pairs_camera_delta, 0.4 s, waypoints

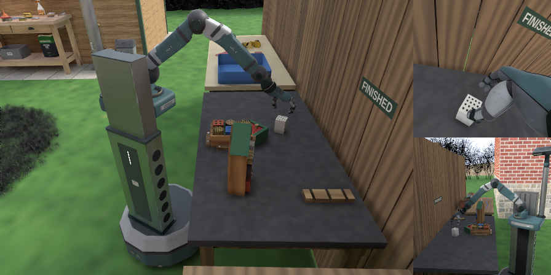R 386 -148 1366, 19 63 76, 86 26 -43, 62, tips 15 9 124, 21 85 125, 4 86 126. Base. Camera 1599, -3 -83 -55

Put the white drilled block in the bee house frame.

position x=+3 y=+49 z=+35 rotation rx=-0.3 ry=-0.1 rz=-0.3 grip=+1 thumb thumb_x=+0 thumb_y=-1 thumb_z=+1 index index_x=+0 index_y=+0 index_z=+0 middle middle_x=+0 middle_y=+0 middle_z=+0 | base forward=+0 left=+0 turn_left=+0.0
